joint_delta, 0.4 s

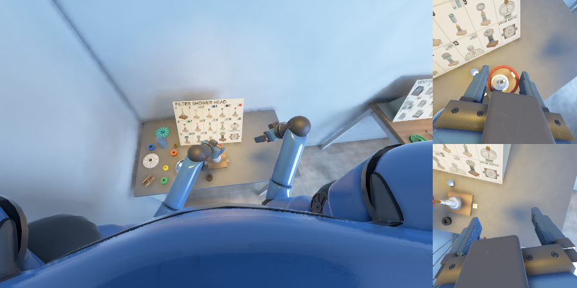R joints 22 1 129 18 -109 -33, 458 -299 275, 41 15 -90, 34 -94 0, 94. L joints -33 -3 114 5 -70 -7, 463 -58 202, 50 -42 -76, -65 -76 0, 58. Torso joints 797. Base. Camera 95 -8 905, 48 -6 -88, -12 -99 0

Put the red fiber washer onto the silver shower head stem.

R500500499500500500500 L498485363504652489490 B500500500
